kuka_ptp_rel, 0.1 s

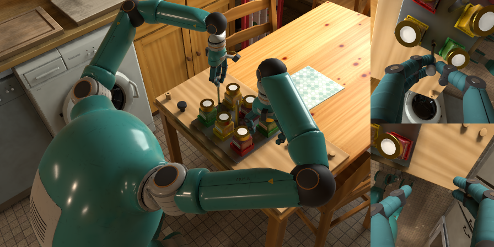R joints 129 83 -69 116 113 -101 129, 442 -218 953, 0 0 -100, 44 -90 0, 66, tips 0 -42 145, 12 41 147, -12 41 147. L joints 144 58 -95 94 -65 87 -93, 525 99 924, 0 1 -100, -91 -41 0, 3, tips 0 13 144, 12 -5 145, -12 -10 146. Torso joints 319. Base. Camera -91 -668 1747, 35 60 -73, 79 -60 -11

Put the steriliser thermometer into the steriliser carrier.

R: PTP_REL {A1 -0.02, A2 -0.08, A3 -0.03, A4 -0.11, A5 -0.04, A6 -0.01, A7 -0.05}
R: GRIP(66.7)
L: PTP_REL {A1 -0.26, A2 -0.06, A3 -0.05, A4 -0.02, A5 -0.17, A6 -0.20, A7 -0.04}
L: GRIP(0.0)
